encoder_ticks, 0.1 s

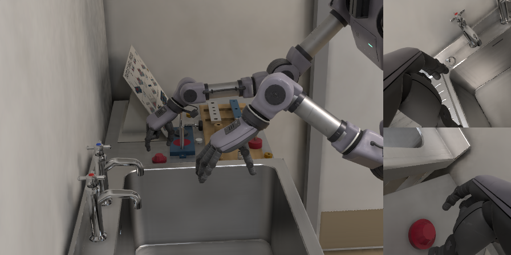R joints 38 -3 49 4 -47 -27, 696 -228 64, 11 -16 -98, 92 39 4, 41, tips 15 8 124, 24 84 126, 5 43 74, -11 40 66, -27 38 59. L joints 17 41 115 38 -89 16, 520 425 293, 0 0 -100, -100 0 0, 96, tips 15 12 123, 26 -105 124, 5 -106 125, -16 -106 122, -40 -102 103. Torso joints 588. Base. Camera 634 1608 923, -3 -92 -40, -100 4 -3
2480,2009,2603,2091,1518,1745,41,15,8,124,24,84,126,5,43,74,-11,40,66,-27,38,59,2237,2509,3357,2475,1033,2230,96,15,12,123,26,-105,124,5,-106,125,-16,-106,122,-40,-102,103,588,0,0,2048

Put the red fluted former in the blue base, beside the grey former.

2480,2010,2590,2093,1531,1743,41,15,8,124,24,85,126,5,43,74,-11,40,66,-27,38,59,2236,2510,3358,2475,1033,2230,96,15,12,123,26,-105,124,5,-106,125,-16,-106,122,-40,-102,103,588,0,0,2048
